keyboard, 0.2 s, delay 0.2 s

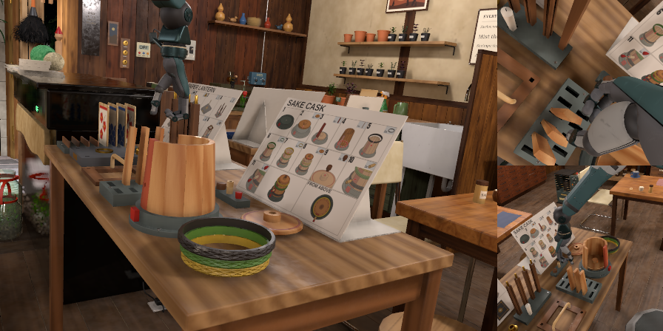R -221 114 1112, -54 80 -27, 71 60 35, 14, tips 16 45 123, 23 73 99, 5 76 104. Base. Camera 323, 2 20 98, 100 -9 0

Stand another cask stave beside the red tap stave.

> a3 f21 s1
